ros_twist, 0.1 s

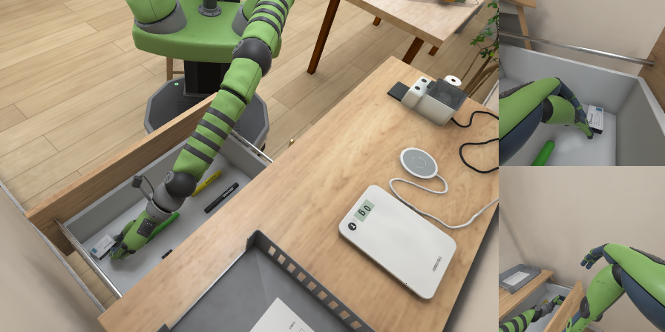R 453 -317 493, 57 47 -68, 77 -58 25, 118, tips 15 -28 141, 23 110 144, 6 110 144. L 821 -230 15, -5 -62 -78, -98 17 -7, 8, tips 17 -23 147, 16 -57 142, 6 -36 77. Camera 1145 8 845, -57 13 -81, 6 99 12

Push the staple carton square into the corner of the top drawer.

right_twist: {linear: {x: 0.000, y: 0.000, z: 0.000}, angular: {x: 0.00, y: 0.00, z: 0.00}}
right_gripper: {position: 0.118}
right_thumb: {thumb_x: 0.000, thumb_y: 0.000, thumb_z: 0.000}
right_index: {index_x: 0.000, index_y: 0.000, index_z: 0.000}
right_middle: {middle_x: 0.000, middle_y: 0.000, middle_z: 0.000}
left_twist: {linear: {x: -0.023, y: -0.068, z: 0.004}, angular: {x: -0.22, y: 0.08, z: 0.03}}
left_gripper: {position: 0.011}
left_thumb: {thumb_x: -0.005, thumb_y: 0.032, thumb_z: 0.000}
left_index: {index_x: -0.003, index_y: -0.030, index_z: 0.005}
left_middle: {middle_x: -0.001, middle_y: 0.012, middle_z: 0.038}
